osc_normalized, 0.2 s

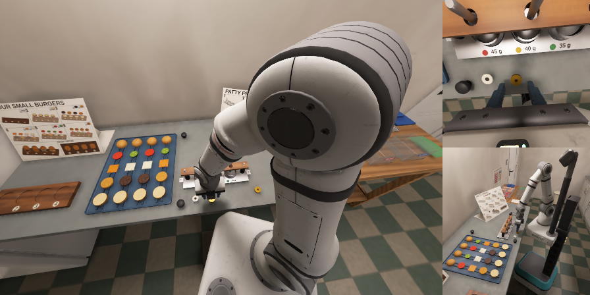R 214 270 57, 0 0 -100, 38 -93 0, 48. Base. Head 15 52. Camera -3 169 684, 60 16 -78, 25 -97 0

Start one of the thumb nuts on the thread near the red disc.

[-0.002, 0.001, -0.005, 0.000, 0.000, 0.000, 0.13, 0.000, 0.000, 0.000, 0.000, 0.000]
